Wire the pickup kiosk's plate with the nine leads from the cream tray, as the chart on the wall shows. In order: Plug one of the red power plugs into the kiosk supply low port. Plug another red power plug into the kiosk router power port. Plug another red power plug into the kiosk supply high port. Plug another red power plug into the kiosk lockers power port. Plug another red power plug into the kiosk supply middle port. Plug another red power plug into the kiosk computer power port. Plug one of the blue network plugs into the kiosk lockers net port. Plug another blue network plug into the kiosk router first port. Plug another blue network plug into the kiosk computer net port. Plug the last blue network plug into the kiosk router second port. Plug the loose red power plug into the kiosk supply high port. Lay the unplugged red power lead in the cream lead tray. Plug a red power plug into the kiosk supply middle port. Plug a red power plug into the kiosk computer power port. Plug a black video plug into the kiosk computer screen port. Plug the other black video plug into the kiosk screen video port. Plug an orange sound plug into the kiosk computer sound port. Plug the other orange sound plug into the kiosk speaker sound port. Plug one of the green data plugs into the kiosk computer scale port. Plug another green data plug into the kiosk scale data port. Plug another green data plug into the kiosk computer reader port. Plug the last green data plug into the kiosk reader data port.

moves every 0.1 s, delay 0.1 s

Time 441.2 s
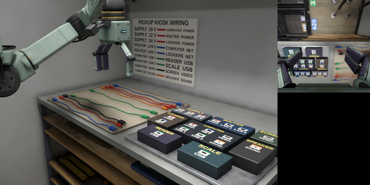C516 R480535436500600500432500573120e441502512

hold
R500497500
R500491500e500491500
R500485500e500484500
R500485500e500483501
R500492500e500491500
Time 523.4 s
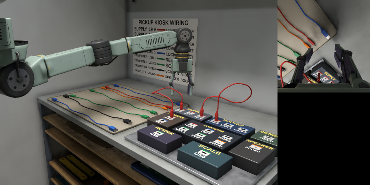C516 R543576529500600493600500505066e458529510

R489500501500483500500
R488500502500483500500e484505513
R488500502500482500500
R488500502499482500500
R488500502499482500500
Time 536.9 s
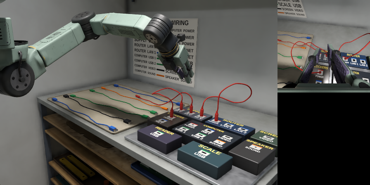C516 R539545483546571554576500435022e445504512

R491476521494517507500
R489482523495517508500
R487489527495517508500
R486496530495518507500
R485501532496518507500
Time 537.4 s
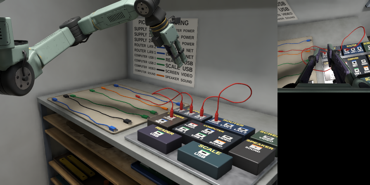C516 R533534495548582530553500415022e430509522

R484502533497518508500
R484503533498518508500
R484505533498518508503
R484508532499518508500
R485510532499518508509
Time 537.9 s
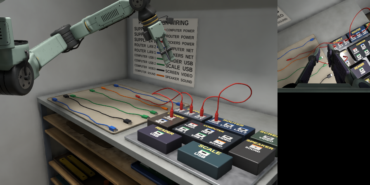C516 R525535512543590509522500402022e419517528

R485513532500518508500
R485516531500518508514
R484518530501518508500e499511502
R485519530502518508508e501509501
R485519530502518508500e503508501
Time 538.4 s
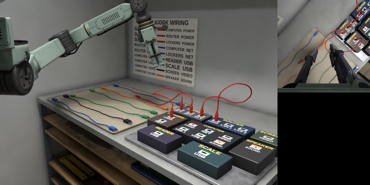C516 R516542529531595496488500401037e416523529

R485518530503518508508e501499500
R485518530503518507500e499492499
R485517531504518507508e499488498
R485517532504518507500e501492498
R485518531505518507509
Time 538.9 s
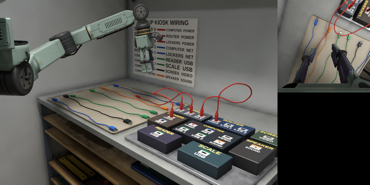C516 R508552545515599492456500410051e416522529

R485518531505518506500
R485518531505518506507
R486519529506517506500
R487522527506517505503
R489525523505516504500
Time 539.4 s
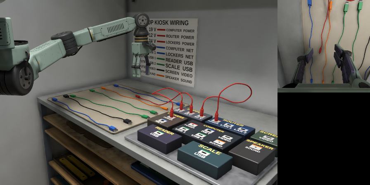C516 R500562561502600498430500429064e418523529

R491528520505515503500
R494525514504513502500
R496521509503510502500
R497513505
R499505502
